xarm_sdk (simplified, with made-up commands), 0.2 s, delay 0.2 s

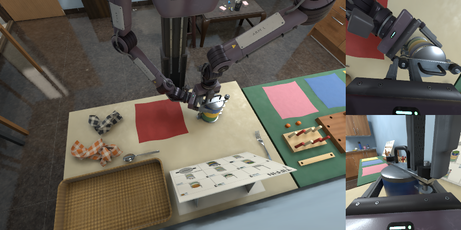R 329 104 120, 51 86 0, 86 -51 0, 95. L 335 45 170, 0 0 -100, -6 100 0, 24. Base. Camera 762 -223 844, -49 13 -86, 24 97 1
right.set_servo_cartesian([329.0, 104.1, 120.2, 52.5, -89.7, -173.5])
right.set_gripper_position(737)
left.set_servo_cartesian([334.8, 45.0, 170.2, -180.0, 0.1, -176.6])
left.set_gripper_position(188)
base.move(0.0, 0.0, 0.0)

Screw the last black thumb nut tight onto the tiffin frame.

right.set_servo_cartesian([329.1, 104.2, 119.7, 76.5, -89.7, -197.4])
right.set_gripper_position(699)
left.set_servo_cartesian([334.4, 44.9, 169.6, -180.0, 0.0, -195.2])
left.set_gripper_position(0)
